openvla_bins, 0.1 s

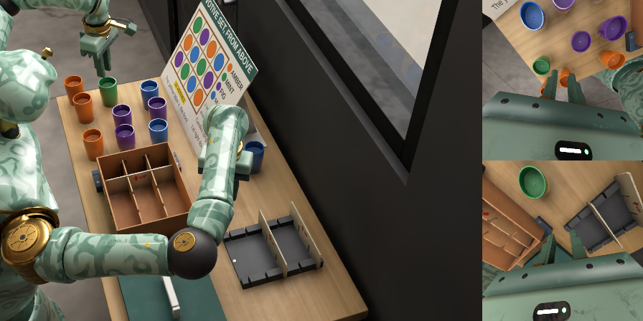R -35 72 1505, -2 70 71, 98 15 -12, 28. L -355 -236 1748, -2 70 71, -35 66 -67, 20. Base. Camera 1258, 2 -70 -71

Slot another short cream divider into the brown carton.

140 134 123 129 118 117 64 128 128 128 128 128 128 47 128 128 128
